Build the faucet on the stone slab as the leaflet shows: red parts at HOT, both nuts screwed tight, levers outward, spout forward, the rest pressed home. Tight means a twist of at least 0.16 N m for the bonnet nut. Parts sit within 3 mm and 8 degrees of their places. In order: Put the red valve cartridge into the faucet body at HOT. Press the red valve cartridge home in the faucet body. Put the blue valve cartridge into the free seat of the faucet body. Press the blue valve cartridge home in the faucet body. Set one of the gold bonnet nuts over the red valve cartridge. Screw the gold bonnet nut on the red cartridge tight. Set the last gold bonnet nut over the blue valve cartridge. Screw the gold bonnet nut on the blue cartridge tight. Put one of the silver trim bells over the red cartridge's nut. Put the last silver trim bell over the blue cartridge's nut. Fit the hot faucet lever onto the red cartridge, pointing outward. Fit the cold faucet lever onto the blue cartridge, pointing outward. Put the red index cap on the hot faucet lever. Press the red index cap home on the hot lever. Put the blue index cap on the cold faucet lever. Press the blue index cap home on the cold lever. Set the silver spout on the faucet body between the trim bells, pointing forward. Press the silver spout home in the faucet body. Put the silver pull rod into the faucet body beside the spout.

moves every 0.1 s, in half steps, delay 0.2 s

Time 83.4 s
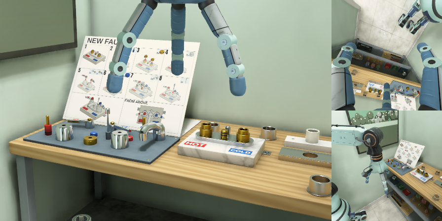C515 R504523377501600501416500554142t500418647i571541647m429541647e422463347

hold
B503500500
B512500500
B524499500
B536499500
B546498500
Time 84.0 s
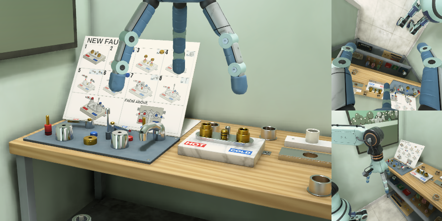C515 R507523380501600501416500554142t500418647i571541647m429541647e425463351

B554498501
B560498501
B565498500
B567498500
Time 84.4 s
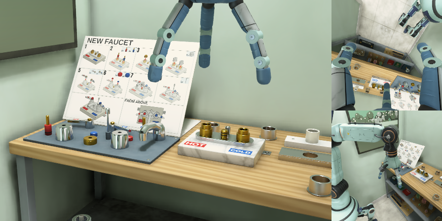C515 R520523399501600501416500554142t500418647i571541647m429541647e438463369

B565498500
B562498501
B557498500
B549498500
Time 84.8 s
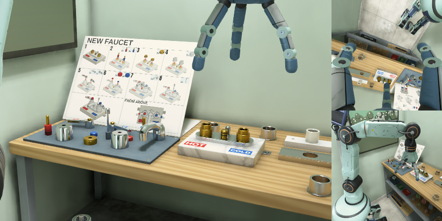C515 R536523423501600501416500554142t500418647i571541647m429541647e454463392

B542498500
B532499501
B519499500
B507500500
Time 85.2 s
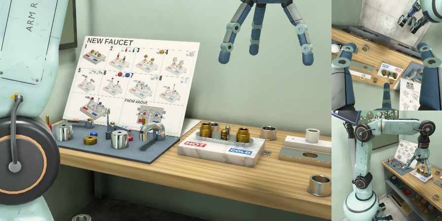C515 R547523439500600500416500554142t500418647i571541647m429541647e464463408

hold
hold
hold
hold
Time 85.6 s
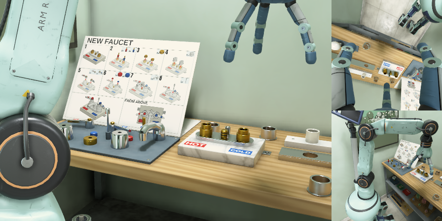C515 R547523439501600501416500554142t500418647i571541647m429541647e465463409

hold
hold
R491500505t500505500i495497500m505497500
R480502514500502500500t500512500i490494500m510494500
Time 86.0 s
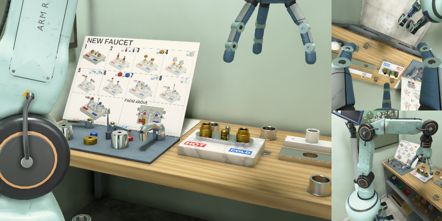C515 R547523440501600501416500554142t500418647i571541647m429541647e465463409

R454506532500508500500i490494500m510494500
R429512552500512500500t500510499i491495499m509495499
R407520567500512500500t500507500i491495500m509495500
R399528572500514500500t500506500i490495500m510495500
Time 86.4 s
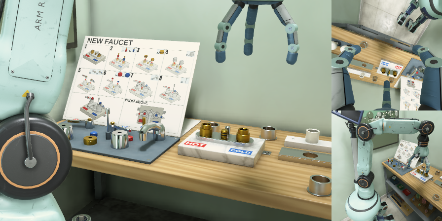C515 R538525446501600500419501558122t500430647i560534647m440534647e460462408

R395534574500514500500t500505500i490494500m510494500
R397538573501514502500t500506500i490494500m510494500
R397544573501514502500t500507500i490494500m510494500
R395546574501516502500t500508500i490494500m510494500
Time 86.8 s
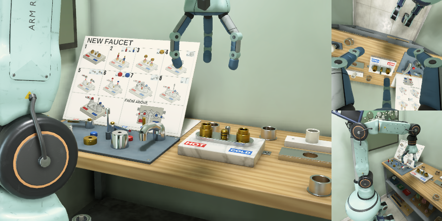C515 R516531462501600500425501566100t500438647i548528647m452528647e453461402

R395546574501516502500t500508500i490494500m510494500
R395546577501514502500t500509500i490494500m510494500
R396546576503514501500t500509500i489494500m511494500
R396546576504516502500t500509500i489494500m511494500
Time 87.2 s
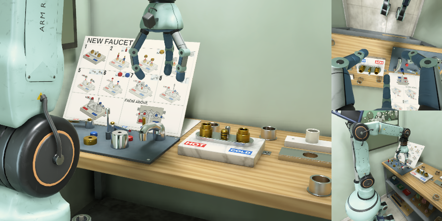C515 R494541478501600499433502574076t500448647i537521647m463521647e456461402

R396544576502516503500t500512500i489494500m511494500
R396544576501514502500t500512500i489494500m511494500
R395548577501514502500t500512500i495497500m505497500
R396548576501514502500t500512500i496497500m504497500
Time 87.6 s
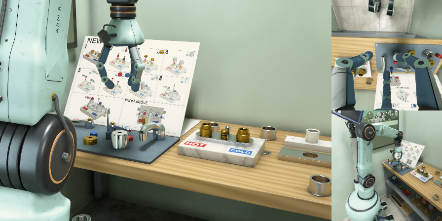C515 R471551495501600500442501581048t500461647i525514647m475514647e459463412

R395546577501516502500t500512500
R396544576502516503500t500509497i486492494m514492494
R396544576502514503500t500504500i499500500m501500500
R396540579501514502500t500510496i487493494m513493494
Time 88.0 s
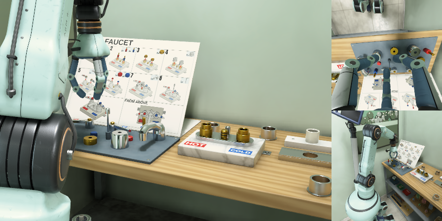C515 R449560511501600499451501587030t500475646i519511646m481511646e457469430

R397532578501514502500t500500501i506503502m494503502
R401526573503514501500
R419518560503512501500t500496502
R441512545501508502500
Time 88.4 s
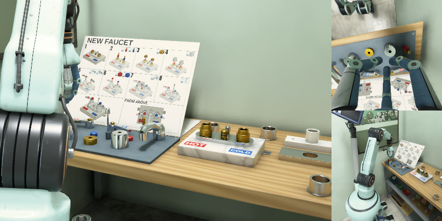C515 R427567527501600499461501592024t500478645i516509645m484509645e448478447

R469504523501504502500
R489502509
hold
hold
